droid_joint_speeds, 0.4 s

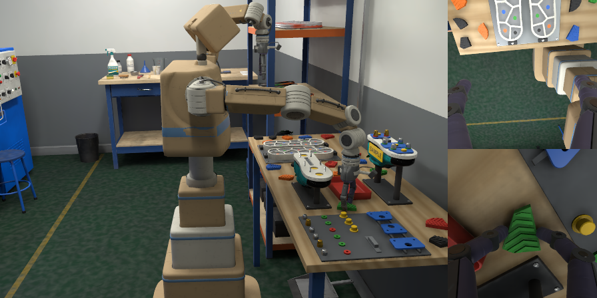R joints 92 11 -127 44 -63 26 -107, 515 -278 19, -1 0 -100, -57 -82 0, 34, tips 0 -25 145, 0 25 146. L joints -3 146 30 108 -82 59 -139, 287 373 384, 0 0 -100, 0 -100 0, 126, tips 0 75 146, 0 -74 147. Torso joints 486. Base. Camera 80 -1617 649, 1 95 -30, 100 -2 -2

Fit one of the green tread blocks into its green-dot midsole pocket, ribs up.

[0.49, 0.12, 0.10, 0.33, -0.37, 0.11, 0.00, 0.85, 0.000, 0.003, 0.001, 0.000, -0.006, -0.002, 0.00, 0.00, 0.00, 0.00, 0.00, 0.00, 0.00, 0.00, 0.000, 0.000, 0.000, 0.000, 0.000, 0.000, 0.000, 0.000, 0.000, 0.000]
